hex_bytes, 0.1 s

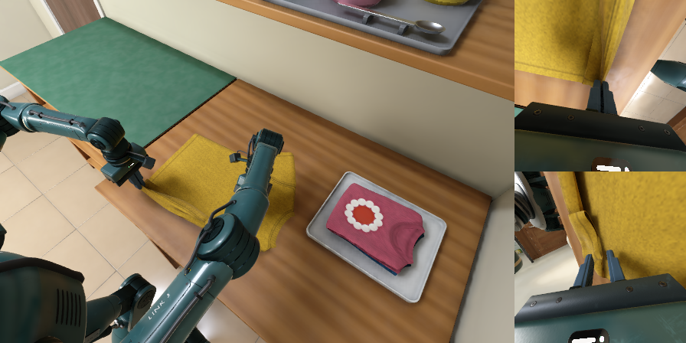R -49 646 328, -34 74 -57, 39 67 63, 25. L -355 653 438, 0 100 0, -52 0 -86, 2. Base. Camera 1492, -1 81 59, 100 1 0

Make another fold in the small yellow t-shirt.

80380C82A800800800C63800800800800800800FFF800800800
